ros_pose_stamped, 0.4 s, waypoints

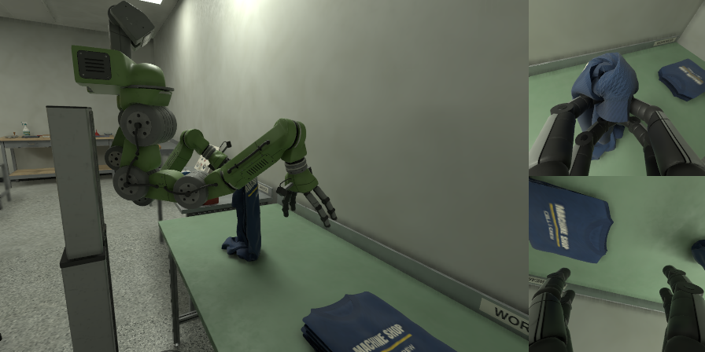R 479 -420 1148, 34 1 -94, -28 96 -9, 126, tips 18 -74 147, 18 74 147, -18 74 147, -18 -74 147. L 444 1 1175, 69 -39 -61, -45 -89 6, 4, tips 19 0 146, 18 -20 145, -18 -1 146, -18 7 146. Base. Camera -14 -1036 1435, 47 85 -22, 88 -48 3
right_pose: {position: {x: 0.4787, y: -0.4200, z: 1.1477}, orientation: {x: -0.146, y: 0.974, z: -0.020, w: 0.172}}
right_gripper: {position: 0.1261}
right_thumb: {thumb_x: 0.0184, thumb_y: -0.0739, thumb_z: 0.1467}
right_index: {index_x: 0.0184, index_y: 0.0737, index_z: 0.1467}
right_middle: {middle_x: -0.0184, middle_y: 0.0737, middle_z: 0.1467}
right_ring: {ring_x: -0.0184, ring_y: -0.0737, ring_z: 0.1467}
left_pose: {position: {x: 0.4445, y: 0.0008, z: 1.1746}, orientation: {x: 0.876, y: -0.193, z: 0.423, w: 0.130}}
left_gripper: {position: 0.0038}
left_thumb: {thumb_x: 0.0187, thumb_y: -0.0004, thumb_z: 0.1462}
left_index: {index_x: 0.0184, index_y: -0.0202, index_z: 0.1448}
left_middle: {middle_x: -0.0184, middle_y: -0.0013, middle_z: 0.1462}
left_ring: {ring_x: -0.0184, ring_y: 0.0075, ring_z: 0.1462}
base: {forward: 0.0000, left: 0.0000, turn_left: 0.000}

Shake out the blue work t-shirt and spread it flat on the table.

right_pose: {position: {x: 0.4808, y: -0.3922, z: 1.1371}, orientation: {x: -0.176, y: 0.967, z: -0.010, w: 0.183}}
right_thumb: {thumb_x: 0.0184, thumb_y: -0.0738, thumb_z: 0.1467}
right_ring: {ring_x: -0.0184, ring_y: -0.0736, ring_z: 0.1467}
left_pose: {position: {x: 0.4871, y: -0.0029, z: 1.1161}, orientation: {x: 0.906, y: -0.159, z: 0.377, w: 0.111}}
left_gripper: {position: 0.0000}
left_thumb: {thumb_x: 0.0184, thumb_y: -0.0336, thumb_z: 0.1197}
left_index: {index_x: 0.0184, index_y: 0.0262, index_z: 0.1155}
left_middle: {middle_x: -0.0184, middle_y: 0.0429, middle_z: 0.1051}
left_ring: {ring_x: -0.0184, ring_y: -0.0377, ring_z: 0.1082}
